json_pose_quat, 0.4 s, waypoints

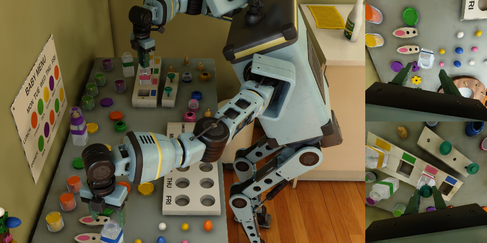R 551 -51 136, 0 0 -100, -77 64 0, 30. L 427 752 141, -1 0 -100, -99 11 1, 68. Base. Camera 92 1408 1050, 15 -76 -63, -98 -20 0
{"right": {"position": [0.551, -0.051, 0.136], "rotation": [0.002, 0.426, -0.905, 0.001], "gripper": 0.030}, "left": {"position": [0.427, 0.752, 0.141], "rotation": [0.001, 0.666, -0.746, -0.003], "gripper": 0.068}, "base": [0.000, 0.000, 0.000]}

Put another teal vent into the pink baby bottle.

{"right": {"position": [0.551, -0.051, 0.126], "gripper": 0.020}, "left": {"position": [0.427, 0.752, 0.140]}}
